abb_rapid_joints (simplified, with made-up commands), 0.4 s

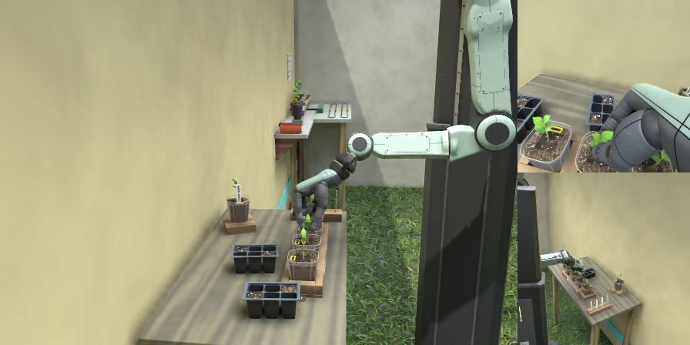R joints 69 -16 104 24 -49 6, 326 -337 128, 45 12 -88, 26 -97 0, 0, tips 19 43 149, 22 68 150, 8 53 85, -13 49 75. Torso joints 837. Base. Camera 1457 215 633, -82 -51 -27, -52 85 -3
MoveAbsJ [69.4,-15.5,103.9,24.4,-49.1,5.6], v10, fine, tool0;
g_MoveTo 0.0;
Set_thumb [19.1,43.2,148.6];
Set_index [21.7,67.5,150.4];
Set_middle [8.3,52.6,85.5];
Set_ring [-13.2,48.6,75.4];
Set_torso [836.6];
Set_base [0.0,0.0,0.0];

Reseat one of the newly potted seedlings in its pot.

MoveAbsJ [69.3,-15.6,114.5,21.4,-58.7,10.7], v200, fine, tool0;
g_MoveTo 0.4;
Set_thumb [19.5,46.6,147.8];
Set_index [22.7,64.5,149.4];
Set_middle [8.3,52.6,84.5];
Set_ring [-13.2,49.6,74.6];
